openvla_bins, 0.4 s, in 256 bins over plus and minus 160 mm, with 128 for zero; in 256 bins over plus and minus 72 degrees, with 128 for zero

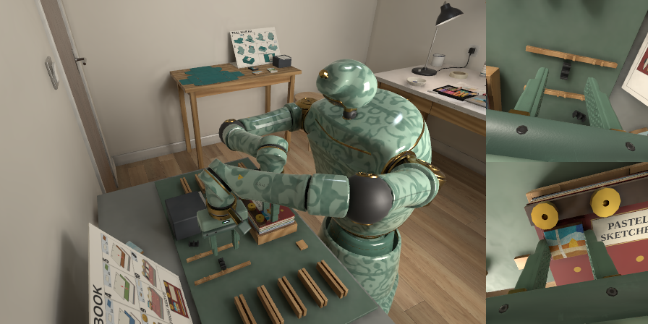R 80 149 895, 2 84 54, -41 -48 77, 41. L -45 213 756, 2 84 54, -93 22 -31, 44. Base. Camera 699, -2 -84 -54

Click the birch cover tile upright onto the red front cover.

128 123 125 128 128 128 71 124 137 145 128 128 128 102 128 128 128
